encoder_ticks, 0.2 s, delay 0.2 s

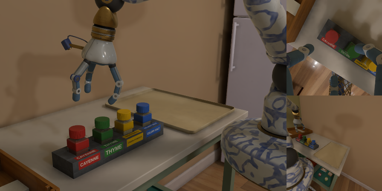R joints -73 34 -35 78 22 63 122, 423 442 207, 14 16 -98, 8 -99 -15, 89, tips 0 -52 146, 46 26 146, -45 26 146. Torso joints 522. Base. Camera -204 930 444, 64 -71 -29, -74 -67 0
1212,2433,1646,2932,2299,2760,3441,89,0,-52,146,46,26,146,-45,26,146,522,0,0,2048

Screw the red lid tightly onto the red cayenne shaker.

1212,2428,1647,2935,2297,2760,3435,90,0,-53,146,45,26,146,-46,26,146,522,0,0,2048
